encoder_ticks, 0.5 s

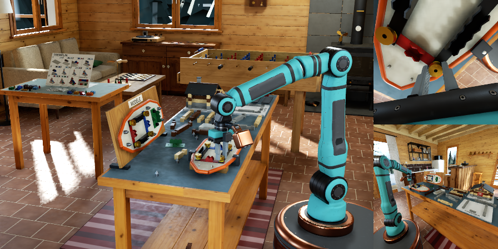R joints -14 -1 111 0 69 -103, 611 137 64, 1 0 -100, -89 -45 -1, 25. Base. Camera 965 1904 735, -11 -95 -28, -99 12 0
1888,2034,3315,2046,2837,877,25,0,0,2048

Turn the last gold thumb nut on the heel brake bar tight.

1889,2034,3315,2048,2838,1695,0,0,0,2048
